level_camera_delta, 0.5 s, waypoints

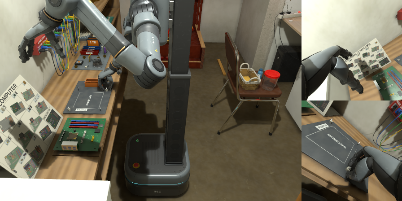R -270 843 1260, -1 100 1, -100 -1 4, 8, tips 17 29 123, 25 62 125, 6 45 66, -13 42 59. L -370 399 802, 0 100 0, 100 0 0, 96, tips 17 13 122, 29 -106 123, 6 -107 125, -18 -107 121. Base. Camera 872, 0 60 80, 100 0 0

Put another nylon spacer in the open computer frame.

R500490500500500500502t500499500i501502500m500499508r500498507 L500500500 B500500500
